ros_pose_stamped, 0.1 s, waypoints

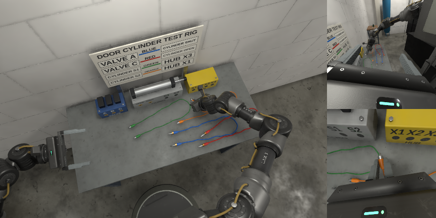R 577 -461 924, 52 8 -85, 15 -99 0, 13. L 488 94 1282, -27 -96 -10, -91 28 -30, 110. Base. Camera 231 -115 2052, 32 -14 -94, -44 -90 -1
right_pose: {position: {x: 0.5767, y: -0.4607, z: 0.9239}, orientation: {x: -0.960, y: -0.072, z: -0.270, w: 0.021}}
right_gripper: {position: 0.0134}
left_pose: {position: {x: 0.4882, y: 0.0937, z: 1.2819}, orientation: {x: 0.353, y: -0.653, z: 0.483, w: 0.464}}
left_gripper: {position: 0.1100}
base: {forward: 0.0000, left: 0.0000, turn_left: 0.000}

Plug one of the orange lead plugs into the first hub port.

right_pose: {position: {x: 0.5915, y: -0.4898, z: 0.9137}, orientation: {x: -0.960, y: 0.065, z: -0.271, w: -0.019}}
right_gripper: {position: 0.0000}
left_pose: {position: {x: 0.4884, y: 0.0938, z: 1.2817}, orientation: {x: 0.353, y: -0.653, z: 0.483, w: 0.464}}
